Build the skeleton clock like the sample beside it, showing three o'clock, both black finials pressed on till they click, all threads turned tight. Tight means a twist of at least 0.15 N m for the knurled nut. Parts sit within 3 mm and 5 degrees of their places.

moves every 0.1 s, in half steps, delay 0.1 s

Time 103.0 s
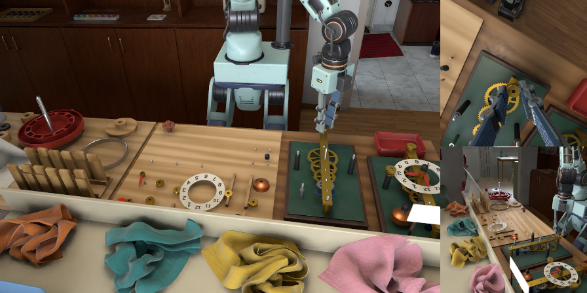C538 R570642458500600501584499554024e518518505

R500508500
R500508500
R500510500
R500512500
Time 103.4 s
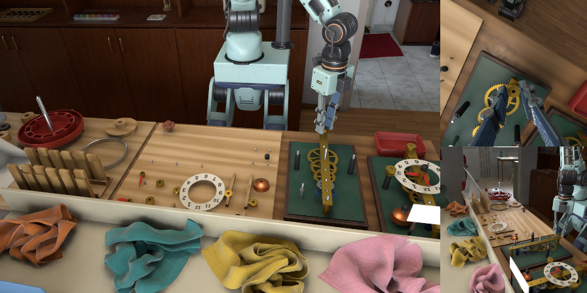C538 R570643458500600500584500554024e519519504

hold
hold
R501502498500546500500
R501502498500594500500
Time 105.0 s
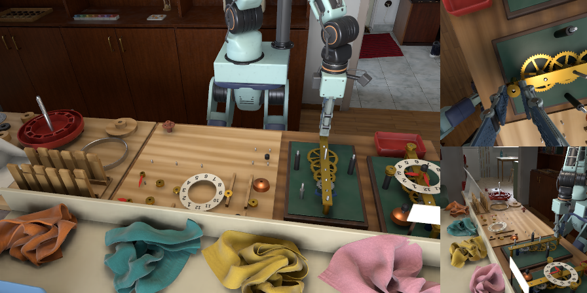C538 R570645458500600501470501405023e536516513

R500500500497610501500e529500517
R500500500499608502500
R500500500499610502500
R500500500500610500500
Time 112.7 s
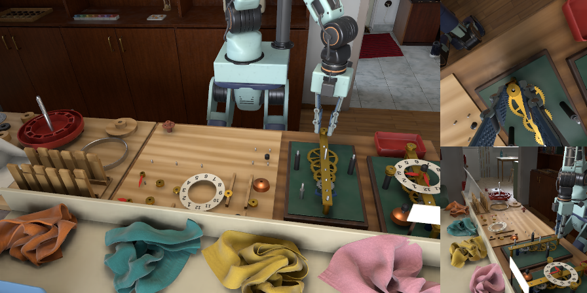C538 R570645458500600500585500447024e529517509

R502500501500610500500
R503500499500610500500
R503500499500612500500
R503500499499610502500
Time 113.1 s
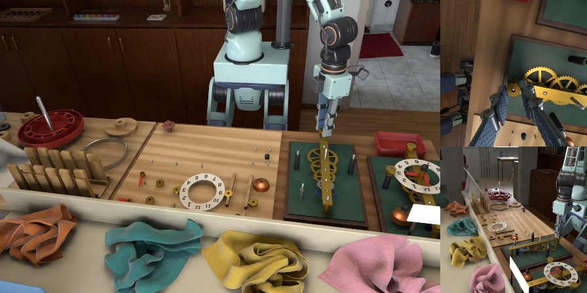C538 R570645458500600501517501401024e534516512

R503500499499610502500
R503500499498612499500
R504500498498612499500
R502500497499610502500e531502515
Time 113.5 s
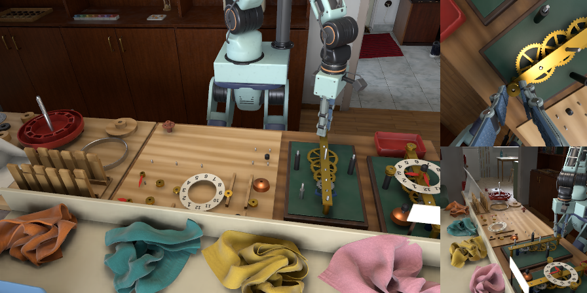C538 R570645458500600501437500422024e539516515

R502500497499610502500
R502500497497610501500
R502500497497610501500
R502500497497610501500
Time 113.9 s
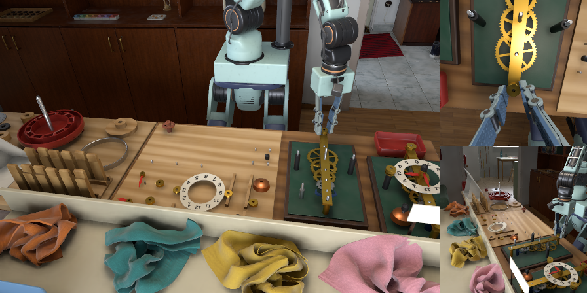C538 R570646459500600501400500495024e545516518

R499500497499610502500
R499500497499610502500e534508518
R499500497499610502500
R499500497499612502500
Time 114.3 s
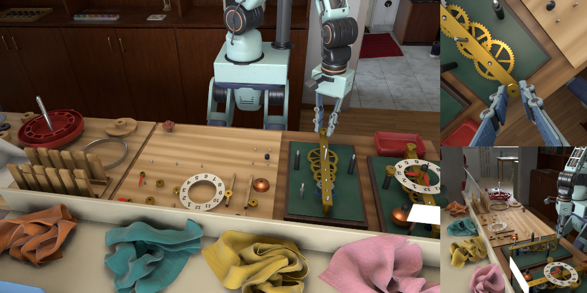C538 R570646458500600501429500571024e551517521

R499500497499610502500
R498500499499610502500
R498500499499612502500
R498500499499612502500
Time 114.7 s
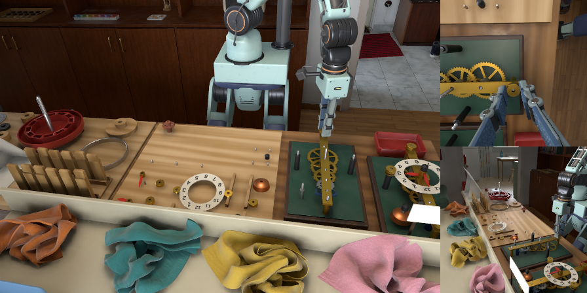C538 R570646458500600501506499600024e557519524

R498500499499610502500e541518518
R498500499499610502500
R498500499499610502500
R499500502499612502500
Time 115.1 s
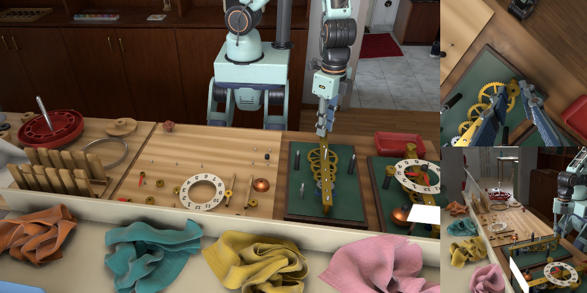C538 R570646458500600500579500562024e565523527

R499500502499602502500e546530521
R500500500499564502500
hold
hold
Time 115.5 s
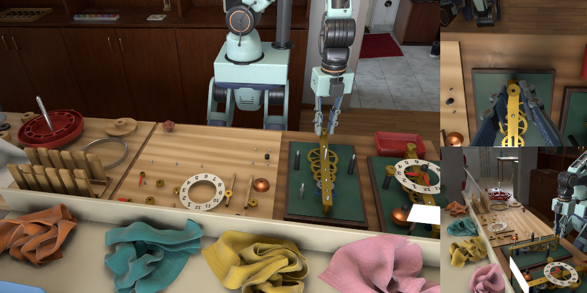C538 R570646458500600500600500507024e573527531

R500500500502500501500
hold
hold
R502500501500500500510
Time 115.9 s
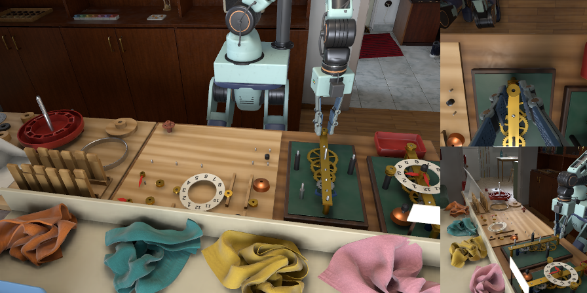C538 R570646458500600501600500506024e573528531

R502500501500500500508
hold
hold
R498500499499492502500
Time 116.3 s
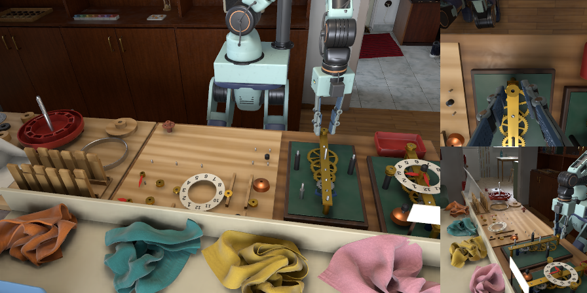C538 R570646458500600501600500506032e573528531

R498500499500450500500
R499500502500406500500
R498500499500386500500
R500500500500384500500
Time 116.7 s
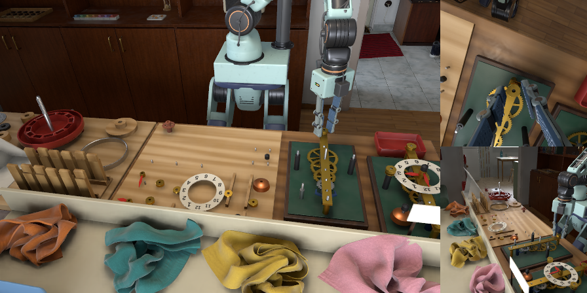C538 R570646458499600500586500552032e570525529

R500500500500384500500e467482485
R500500500500384500500
R500500500500384500500
R500498500503384499500
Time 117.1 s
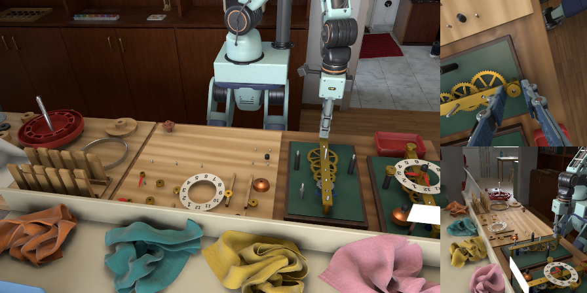C538 R570646458499600500514500599032e562521526

R500500500502384501500
R500500500500384500500
R499500502501384498500
R500500500501384498500
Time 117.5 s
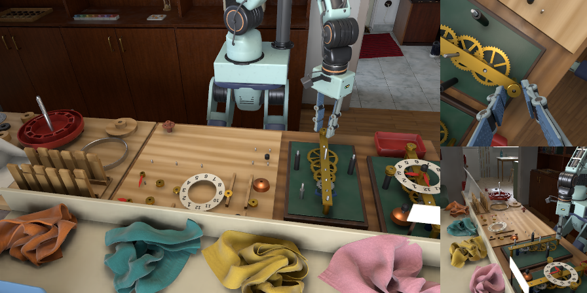C538 R570646458499600500432500574032e554518522

R500500500500384500500e477496487
R500500500500384500500
R500500500502382501500
R498500499502384501500
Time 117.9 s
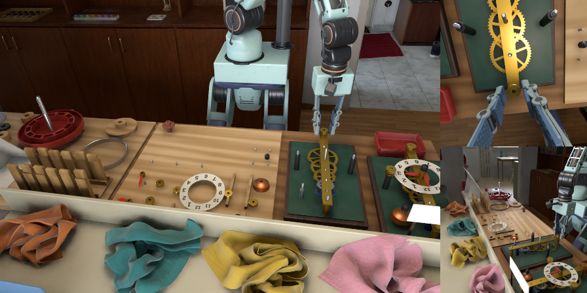C538 R570646458500600500400500494032e548517519

R500500500500384500500
R500500500501384498500
R500500500501384498500
R500500500500384500500
